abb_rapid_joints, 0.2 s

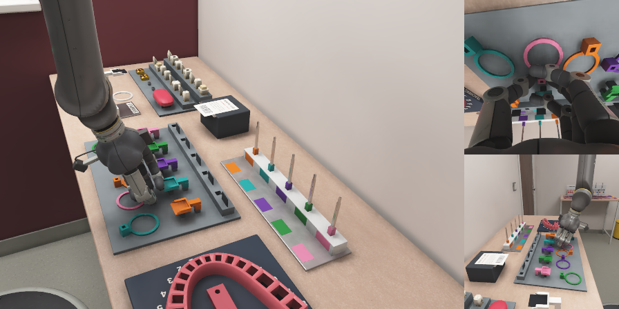R joints -8 47 8 134 3 -23 -92, 473 148 895, 30 19 -94, -40 91 6, 24, tips 0 -25 176, 30 -12 158, 0 22 178, -30 -12 158. Torso joints 926. Base. Camera 722 -516 1463, -8 83 -56, 99 12 4
MoveAbsJ [-7.9,47.3,8.1,133.8,3.3,-23.4,-92.2], vmax, fine, tool0;
g_MoveTo 23.9;
Set_thumb [0.0,-24.8,176.0];
Set_index [30.3,-12.0,157.8];
Set_middle [0.0,22.3,178.4];
Set_ring [-30.3,-12.3,157.7];
Set_torso [926.0];
Set_base [0.0,0.0,0.0];

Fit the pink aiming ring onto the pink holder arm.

MoveAbsJ [-7.9,47.2,8.1,133.9,3.3,-23.4,-92.2], vmax, fine, tool0;
g_MoveTo 2.7;
Set_thumb [0.0,-18.9,176.0];
Set_index [30.3,-12.5,158.1];
Set_middle [0.0,3.3,172.4];
Set_ring [-30.3,-12.5,157.5];
Set_base [0.1,0.0,0.0];
